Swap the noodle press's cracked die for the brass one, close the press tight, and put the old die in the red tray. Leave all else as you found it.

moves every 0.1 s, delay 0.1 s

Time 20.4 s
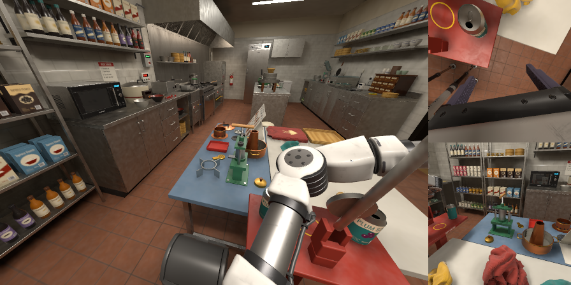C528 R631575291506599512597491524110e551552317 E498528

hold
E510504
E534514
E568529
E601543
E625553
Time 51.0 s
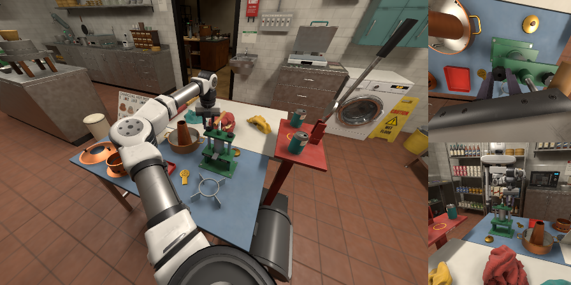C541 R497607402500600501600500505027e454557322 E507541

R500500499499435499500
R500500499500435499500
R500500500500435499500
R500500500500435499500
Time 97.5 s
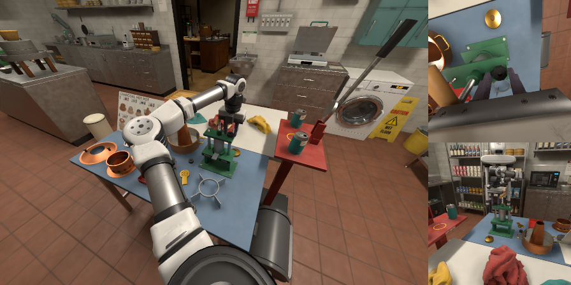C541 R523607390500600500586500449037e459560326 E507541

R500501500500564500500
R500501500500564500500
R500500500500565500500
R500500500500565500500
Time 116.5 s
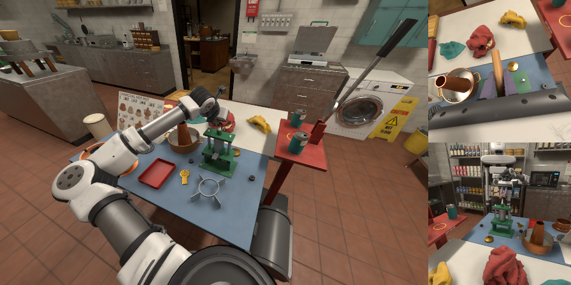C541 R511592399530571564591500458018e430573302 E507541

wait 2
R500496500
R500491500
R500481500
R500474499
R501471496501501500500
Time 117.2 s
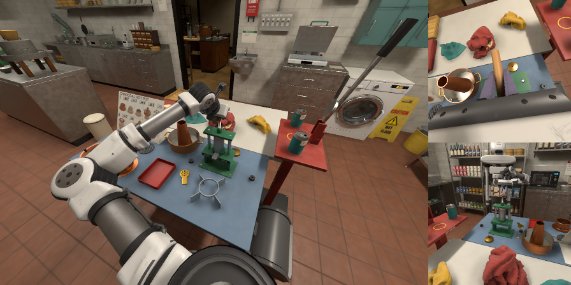C541 R511587399530571564591499458018e430571302 E507541

R503473492501503500500
R506484479501506500500
R510496466500510500500
R514507455500514500500
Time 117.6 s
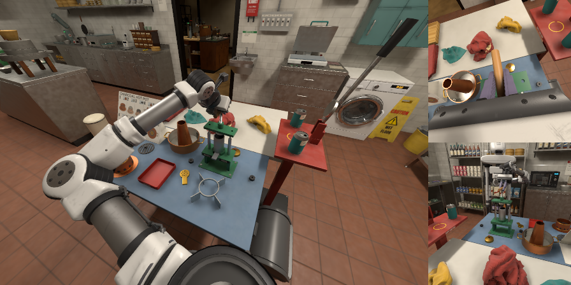C541 R513580394533571562588500453018e430567301 E507541

R516512449500516500500
R517516447500517500500
R517519449500517500500
R518527457500518500500
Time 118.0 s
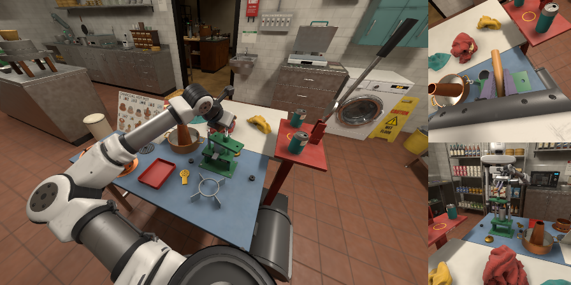C541 R519585374546571553576500435018e424574293 E507541

R519536465500518499500
R521544473500517499500
R521548479500517500500
R521550481500517501500
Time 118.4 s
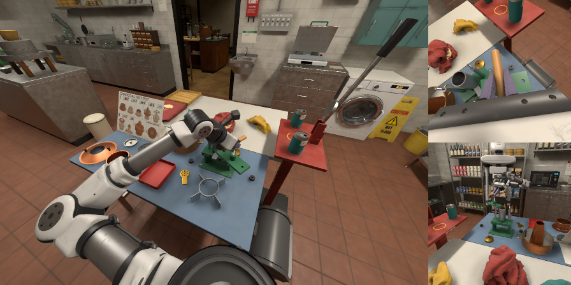C541 R527600361558570542558500419018e422587289 E507541

R520550481499517500500
R520550480499517500500
R519550480499517500500
R517546483500515500500
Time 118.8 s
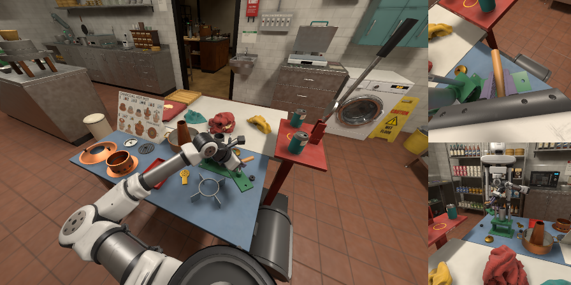C541 R535621353566571526537500407018e424601288 E507541

R512540487500512500500
R507531492500507500500
R503523495
R500514498
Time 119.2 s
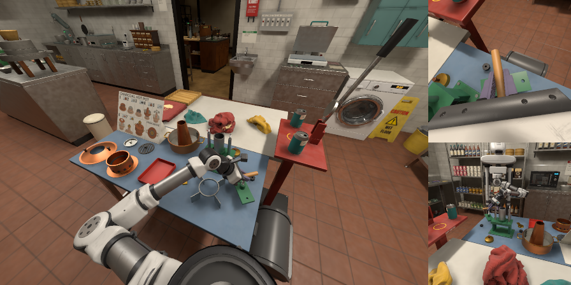C541 R540636349569570517523500403018e427611287 E507541

R499508499
R499503500
hold
hold
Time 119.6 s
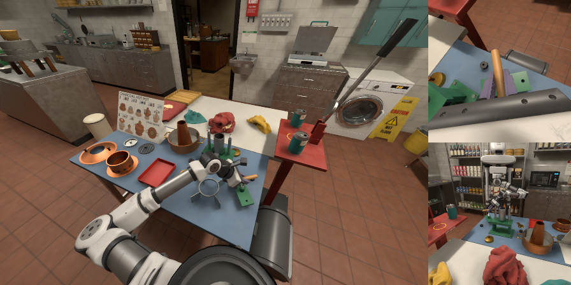C541 R540640348569571516523500403018e427613286 E507541

hold
R500498500500501500500
hold
R500498500500500500500
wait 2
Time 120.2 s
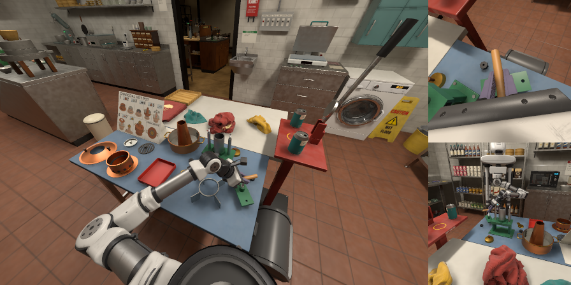C541 R540640348569571516523500403018e427613286 E507541

R499500499
R499502499500500499500
R499504500
R499504500
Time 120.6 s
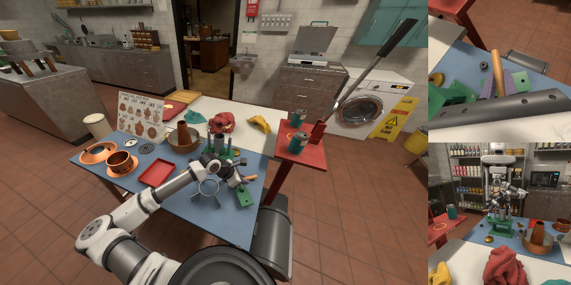C541 R540641348569570516523499403018e427614286 E507541

R499504500
R499504500
R500505500
R500505500499500499500e502507497
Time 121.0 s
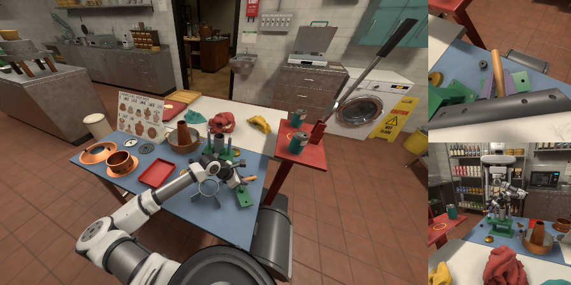C541 R540643348569570516523499403018e427615285 E507541

R500499500500500500500
hold
R500499500
hold
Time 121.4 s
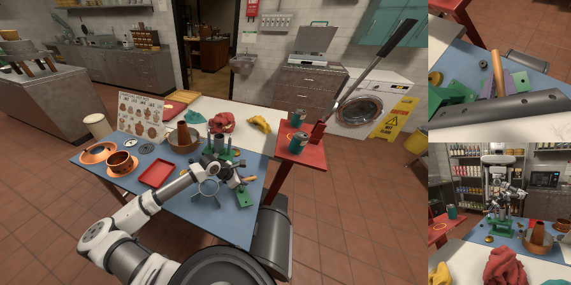C541 R540643348569570516523499403018e428616285 E507541

hold
hold
R500500499499500499524
hold
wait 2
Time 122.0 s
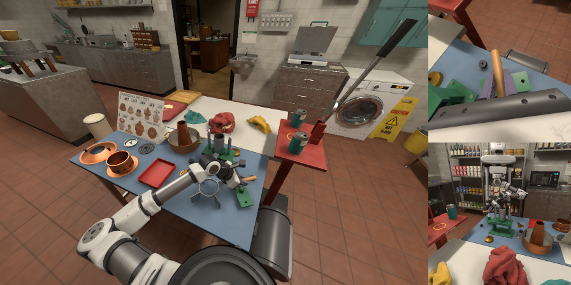C541 R540643348570570516523499403018e428616285 E507541

hold
R500500500500500500500
hold
hold
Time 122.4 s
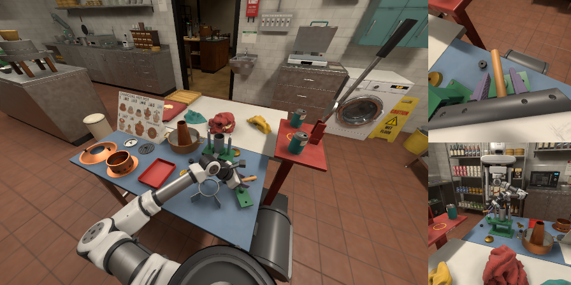C541 R540643348570570516523499403042e428616285 E507541

R496495499
R490490498
R481481499500499500500
R475475501500496500523
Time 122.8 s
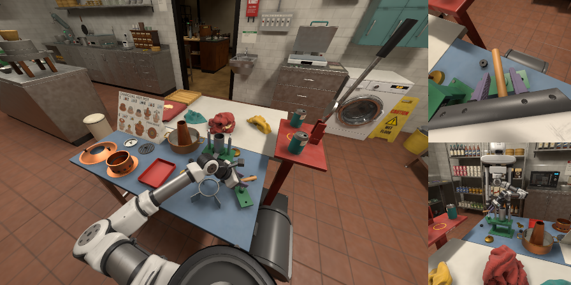C541 R538641348570570516523499403042e427615283 E507541

R471471514500489500500
R470470528500481500500
R470471542500474501500
R470471549500470501500
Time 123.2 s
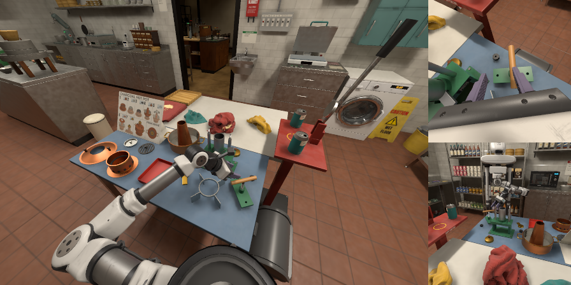C541 R526629355565570528541499409062e423609279 E507541

R469471554500467501500
R468472554501467501500
R470474552501468500500
R474478547501471500500
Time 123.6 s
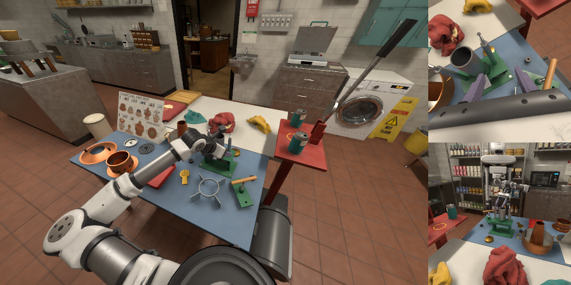C541 R514618376546571554576500435065e422598284 E507541

R482486536500479500500
R490496524500488501500
R497502514500494501500
R500504508
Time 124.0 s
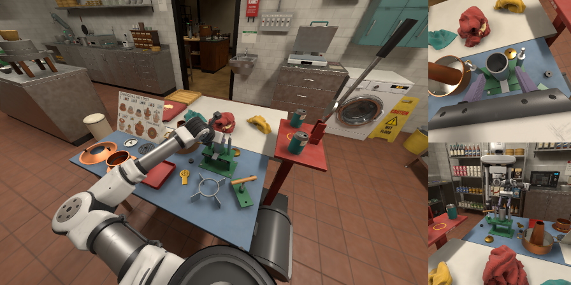C541 R507613390531571563590500457065e424592292 E507541

R501503503
hold
hold
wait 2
R502503502
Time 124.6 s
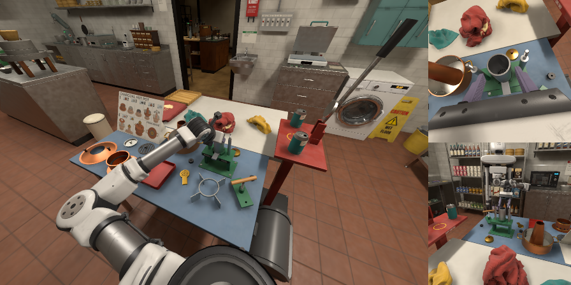C541 R507614391529571564591500458065e425592294 E507541

R504506505
R506512511
R508517515
R508519517
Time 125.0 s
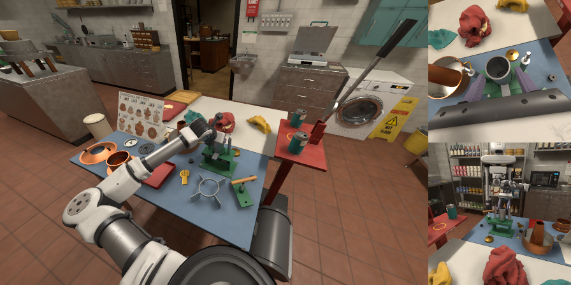C541 R509617394530571564591500458065e426593296 E507541

R508517515
R505512511
R502507506
hold
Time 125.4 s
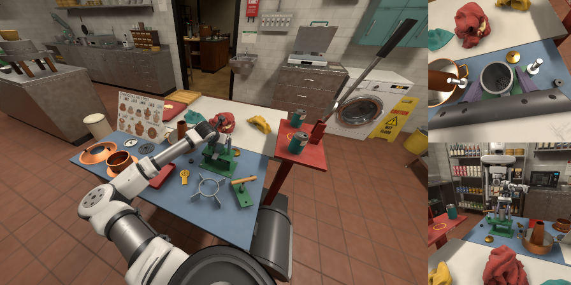C541 R512623399530571564591500458065e430596300 E507541

R500500501
R500500500501500500479
R500500500
R500500500
hold
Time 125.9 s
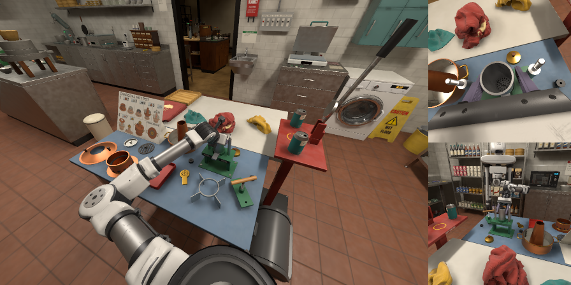C541 R512624400529571564591501458065e430597300 E507541

hold
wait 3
R501496500
R500492500
R500484499
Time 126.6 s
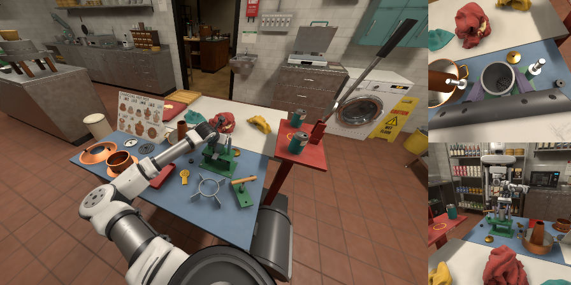C541 R512624400529571564591501458055e430597300 E507541

R498478495
R494478486
R490483477
R491490467
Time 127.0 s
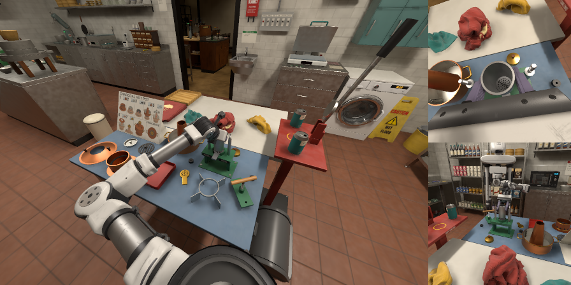C541 R511617398529571564591501458055e429593299 E507541

R498496463500498500500
R515502464500496499500
R532505468499495500500
R545507471499494500500
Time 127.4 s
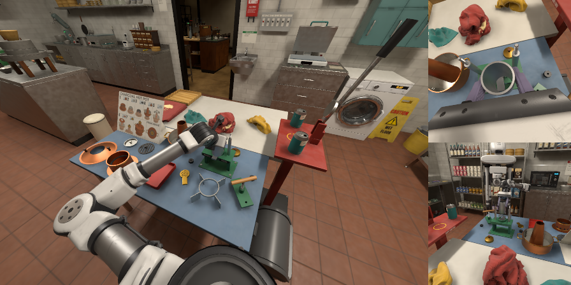C541 R509615386528571565591501459055e424593292 E507541

R549508474500493500500
R547513483500492500500
R542519494500492500500
R536528510500493499500
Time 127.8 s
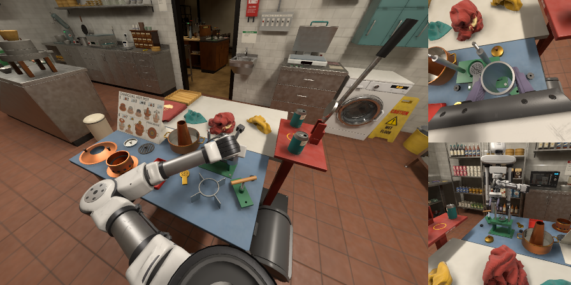C541 R529619374521571567595501469055e432594304 E507541

R531534523500493499500
R528538532500492500500
R527539533500492500500
R524538530500493500500
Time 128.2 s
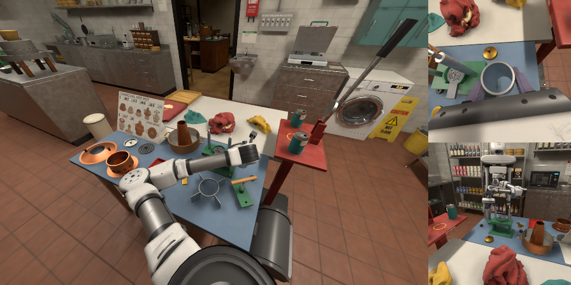C541 R542632381514571569598500480055e447601318 E507541

R520534525500495500500
R512528516501497500500
R506522508501498500500e509508503
R501515502
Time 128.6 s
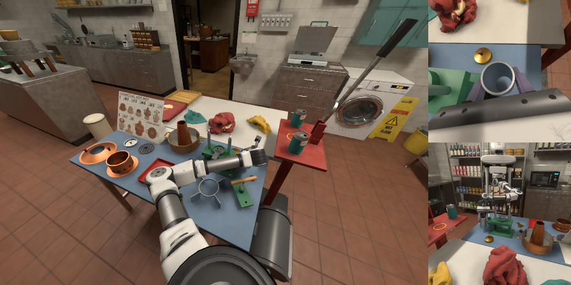C541 R551647391509571570599500488055e459608324 E507541

R499508501
R499504500
hold
hold
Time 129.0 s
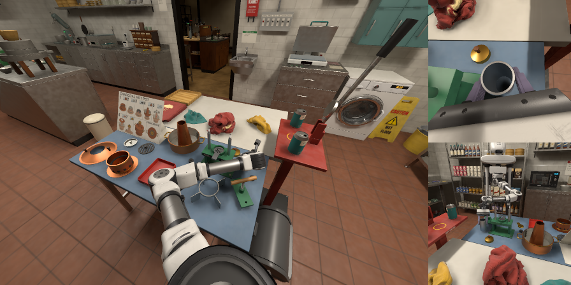C541 R551652392508571570599500488055e459609324 E507541

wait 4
R499500499
R499502499
R500504499
R500505500
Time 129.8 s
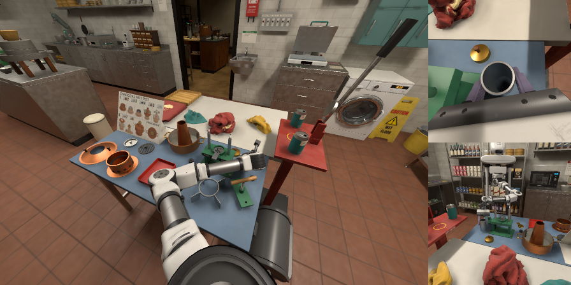C541 R551652392508571570599500488055e459610324 E507541

R500505500
R500504500
R500504499
R500504499
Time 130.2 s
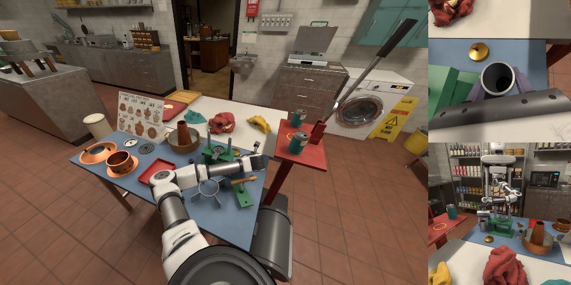C541 R551655392508571570599500488055e460611324 E507541

R500499499
hold
hold
hold
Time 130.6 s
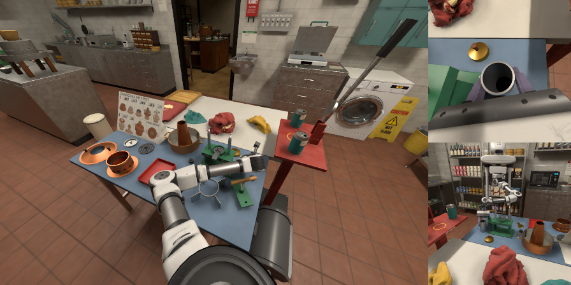C541 R551655392508571570599500488055e460611324 E507541

hold
hold
R500500500500500500519
hold
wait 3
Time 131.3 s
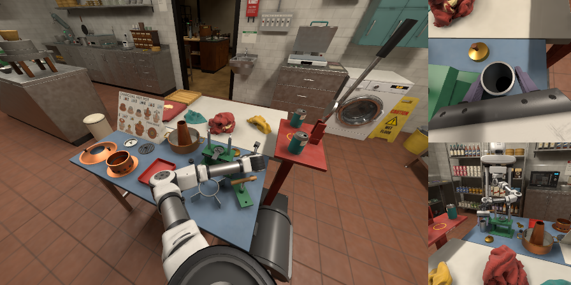C541 R551655392508570570599500488072e460611324 E507541

hold
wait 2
R499496496
R498491490
R498482482
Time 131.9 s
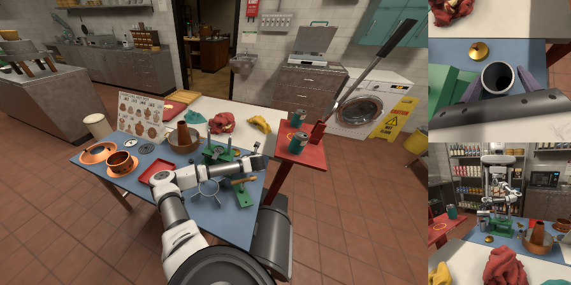C541 R551654391508571570599500488074e459611324 E507541

R497475476500500500476
R491471473499501500500
R483472475499503500500
R469476483499506500500
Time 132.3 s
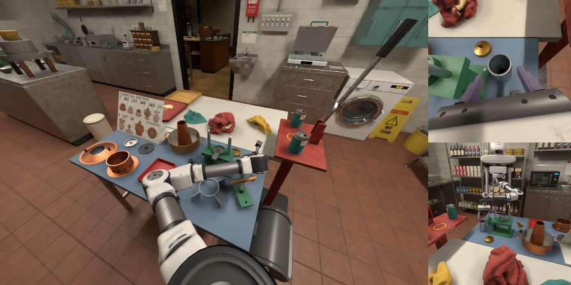C541 R548644382509571570599500487074e455608322 E507541

R457480490499508501500
R447483495498509501500
R444485497498510500500e450479449
R443485498498511500500e454477445
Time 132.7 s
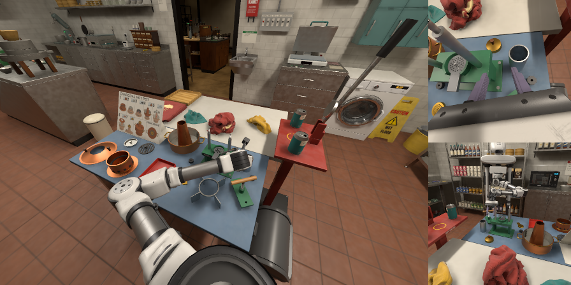C541 R531636378516572567597501476050e439603310 E507541

R443485498498511500500
R446487499498510501500
R452490501498509501500
R468496503499507500500
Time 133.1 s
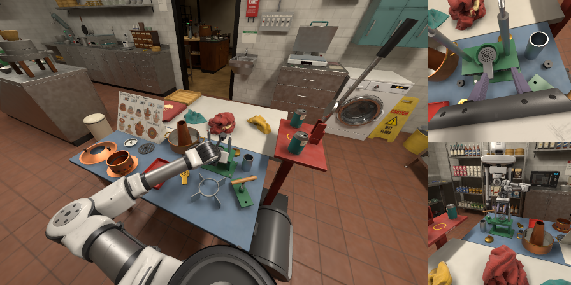C541 R511631377524574563593500464050e423594288 E507541

R482501505499504500500
R494505505
R499504504
R502503502
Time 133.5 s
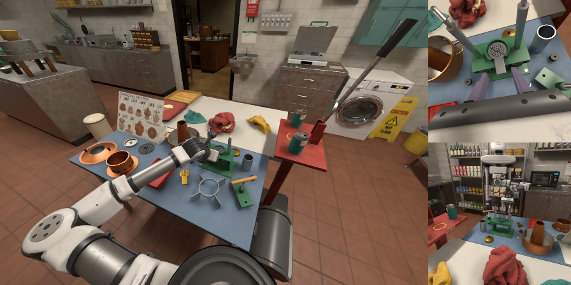C541 R502631379528575560591500458050e419592281 E507541

hold
hold
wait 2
R501502502500500500490
R502505505
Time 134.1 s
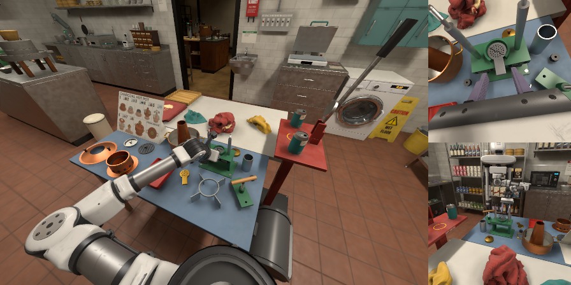C541 R502631379528575560591500458050e420592282 E507541

R505511510
R506514513
R507515513
R505514512
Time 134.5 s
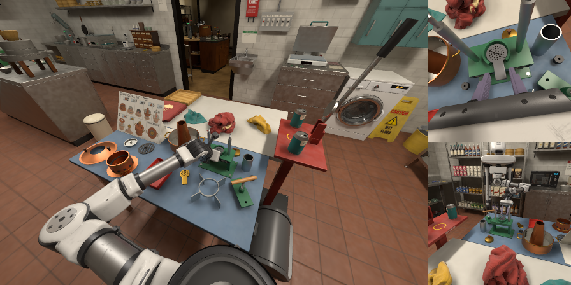C541 R504635383528575560591500458040e421594285 E507541

R504510508
R502505505
hold
hold
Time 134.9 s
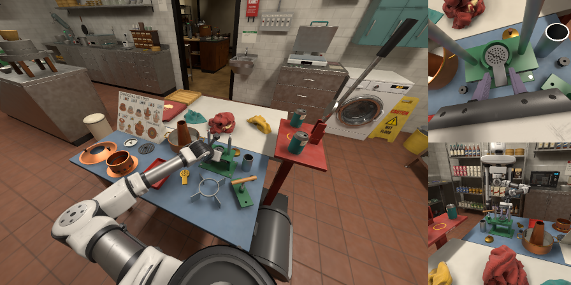C541 R506639386528575560591500458040e423597288 E507541

R500501500500500500475
hold
R500500500
hold
hold
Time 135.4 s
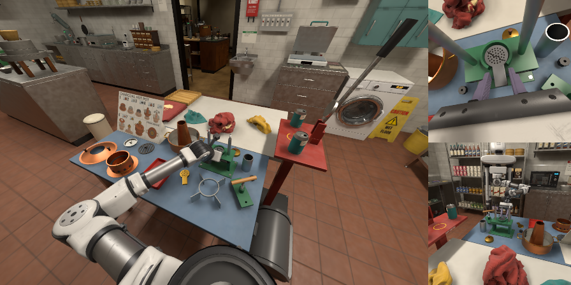C541 R506639386528575560591500458031e423597289 E507541

hold
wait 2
R500496500
R500492500
R500484500
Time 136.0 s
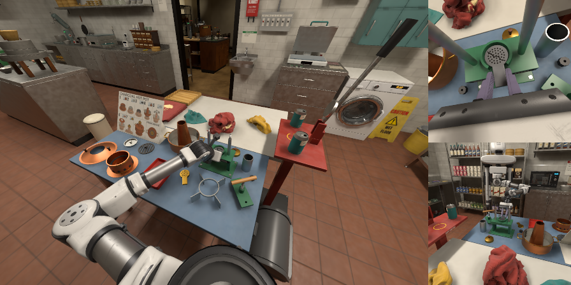C541 R506639386528575560591500458026e423597289 E507541

R500478498
R496476491
R492480483
R484487473501499500500
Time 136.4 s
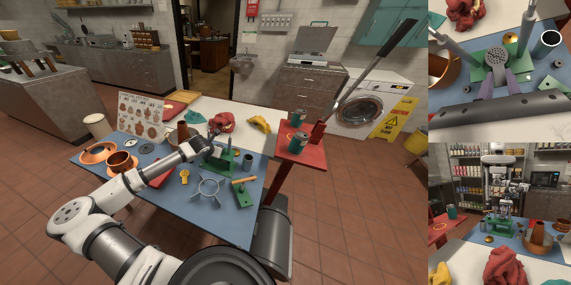C541 R505632385528575560591500458026e422592288 E507541

R477493469501498500500
R464499473500495499500e486498454
R452502482500491499500
R440504491500487500500
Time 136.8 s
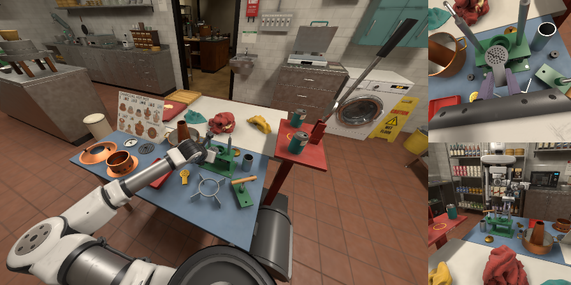C541 R496629374526575561592500460026e417591274 E507541

R433505496500485500500
R431505498500484500500
R432506499501485500500
R435509500501485500500
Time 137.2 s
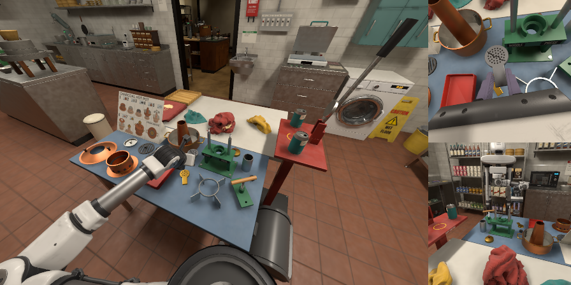C541 R471631372514575565598499479026e414592257 E507541

R437514502501485500500e501505480
R440521505500485500500
R442527507500485501500
R446530508500485500500
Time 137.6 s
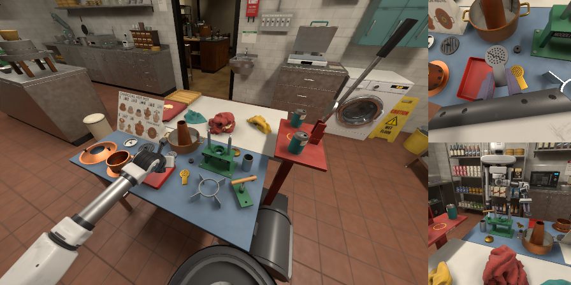C541 R445637373501575567600500500026e415594249 E507541

R451529508501487500500
R464526506501491500500
R478522503501494501500
R491514501
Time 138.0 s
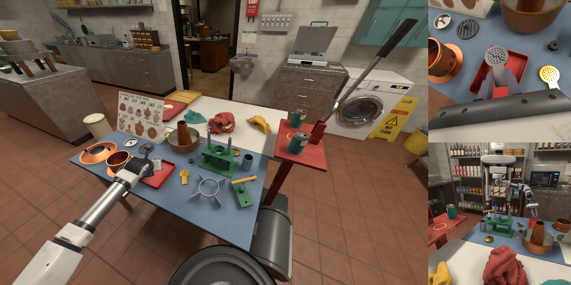C541 R426649377489575566599499517026e416601249 E507541

R498508500
R500502500500500500500
hold
hold
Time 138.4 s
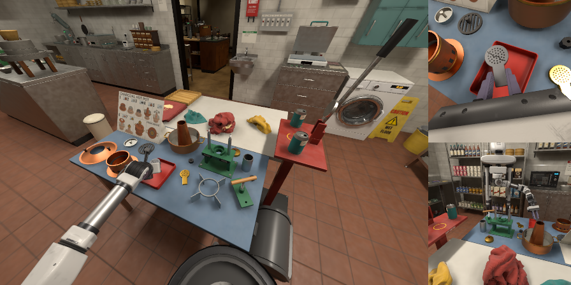C541 R423653377487575565598500520026e417604249 E507541

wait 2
R500502500
R500507500
R500515500500500500500
R499521500
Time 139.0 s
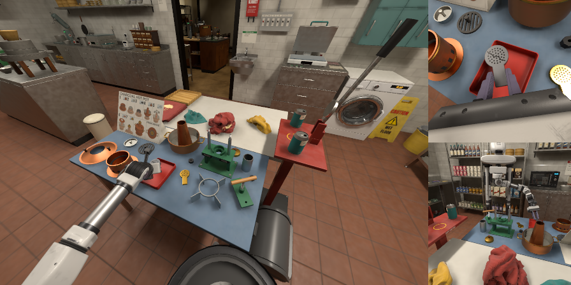C541 R423654377487575565598500520026e417605249 E507541

R499525500499501500500
R500525500
R500521500
R500515500
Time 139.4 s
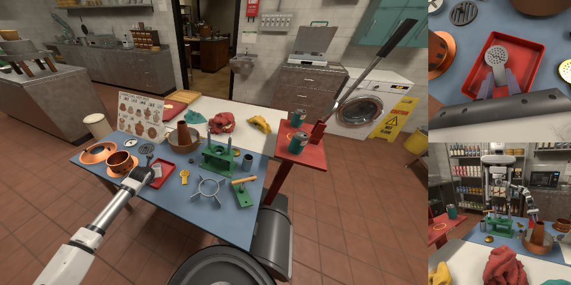C541 R423664377488576564598500519026e418609250 E507541

R500508500
R500506499500499500510
hold
hold
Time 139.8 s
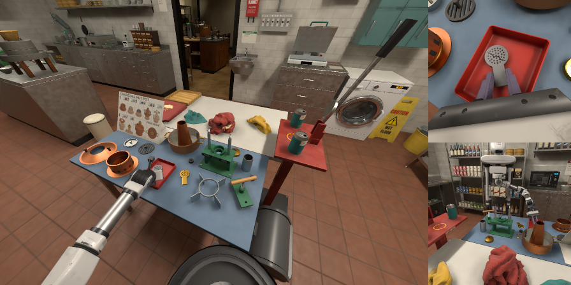C541 R423667378487575565598500519026e419612250 E507541

R501504500
hold
hold
R502499496
R503493491e497491493
